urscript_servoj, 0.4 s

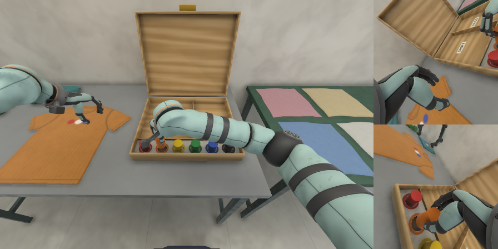R joints 80 20 -59 97 69 -96 83, 506 106 96, 1 3 -100, 86 51 3, 30, tips 12 15 105, 19 57 105, 3 58 105. L joints 57 86 -37 104 104 -69 32, 554 340 161, 0 0 -100, -93 36 0, 44, tips 13 -11 105, 18 -68 105, 4 -68 105. Torso joints 188. Base. Head 0 35. Camera 184 2 506, 69 0 -73, 0 -100 0
servoj([1.3969, 0.3561, -1.0233, 1.6892, 1.2127, -1.6682, 1.4565]) # right
rq_move(161) # right
set_thumb([0.012, 0.015, 0.105]) # right
set_index([0.019, 0.057, 0.105]) # right
set_middle([0.003, 0.058, 0.105]) # right
servoj([0.9963, 1.4979, -0.6464, 1.8099, 1.8158, -1.2100, 0.5624]) # left
rq_move(115) # left
set_thumb([0.013, -0.011, 0.105]) # left
set_index([0.018, -0.068, 0.105]) # left
set_middle([0.004, -0.068, 0.105]) # left
set_torso([0.188])
set_base([0.000, 0.000, 0.0000])
set_head([0.0006, 0.6121])

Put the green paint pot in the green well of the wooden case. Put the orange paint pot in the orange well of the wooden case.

servoj([1.3927, 0.3550, -1.0260, 1.6870, 1.2059, -1.6627, 1.4537]) # right
rq_move(207) # right
set_thumb([0.013, 0.032, 0.101]) # right
set_index([0.018, 0.047, 0.102]) # right
set_middle([0.003, 0.051, 0.102]) # right
set_thumb([0.013, -0.010, 0.105]) # left
set_index([0.018, -0.067, 0.105]) # left
set_middle([0.004, -0.067, 0.105]) # left
set_head([0.0031, 0.6122])
